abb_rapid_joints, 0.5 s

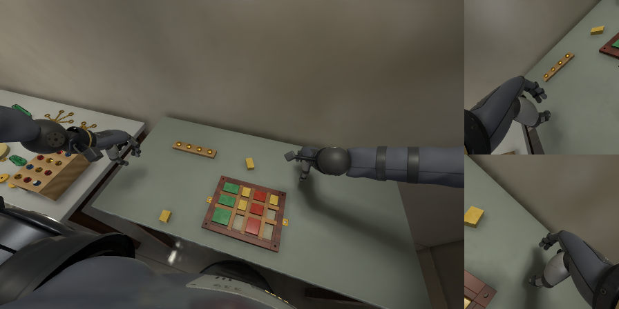R joints 94 34 -125 108 -143 52 -85, 539 -124 74, -1 0 -100, 99 12 -1, 69, tips 15 5 124, 24 89 125, 7 89 125, -10 40 66, -21 39 60. L joints -7 130 -45 128 117 10 -9, 358 437 164, 0 0 -100, -99 17 0, 25, tips 15 -27 125, 24 -67 125, 6 -67 125, -10 -40 66, -21 -39 60. Torso joints 782. Base. Camera 121 21 636, 58 17 -80, 28 -96 0
T_ROB_R: MoveAbsJ [93.6,34.3,-125.3,107.9,-142.9,51.8,-84.8], vmax, fine, tool0;
T_ROB_R: g_MoveTo 68.7;
T_ROB_R: Set_thumb [15.4,5.1,124.3];
T_ROB_R: Set_index [24.0,88.9,125.4];
T_ROB_R: Set_middle [6.6,88.6,125.2];
T_ROB_R: Set_ring [-10.0,40.4,66.2];
T_ROB_R: Set_little [-21.1,39.4,59.6];
T_ROB_L: MoveAbsJ [-7.2,130.2,-45.2,127.9,117.4,9.9,-9.1], vmax, fine, tool0;
T_ROB_L: g_MoveTo 24.9;
T_ROB_L: Set_thumb [14.8,-27.0,124.5];
T_ROB_L: Set_index [24.0,-67.2,125.3];
T_ROB_L: Set_middle [6.2,-66.6,125.3];
T_ROB_L: Set_ring [-9.6,-40.2,65.7];
T_ROB_L: Set_little [-21.3,-39.0,59.5];
Set_torso [782.4];
Set_base [0.0,0.0,0.0];

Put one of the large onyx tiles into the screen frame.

T_ROB_R: MoveAbsJ [91.9,40.2,-123.3,86.6,-125.7,32.3,-116.9], vmax, fine, tool0;
T_ROB_R: g_MoveTo 68.6;
T_ROB_R: Set_thumb [15.4,5.2,124.4];
T_ROB_R: Set_index [23.9,89.1,125.4];
T_ROB_R: Set_middle [6.5,89.3,125.2];
T_ROB_R: Set_ring [-10.0,40.1,65.5];
T_ROB_R: Set_little [-20.8,39.5,59.7];
T_ROB_L: MoveAbsJ [-6.7,130.2,-45.3,127.9,117.2,9.4,-8.9], vmax, fine, tool0;
T_ROB_L: Set_thumb [15.0,-27.0,124.5];
T_ROB_L: Set_index [24.1,-68.0,125.3];
T_ROB_L: Set_middle [6.1,-67.0,125.2];
T_ROB_L: Set_ring [-9.6,-40.2,65.8];
T_ROB_L: Set_little [-21.0,-38.7,59.4];
Set_torso [780.5];
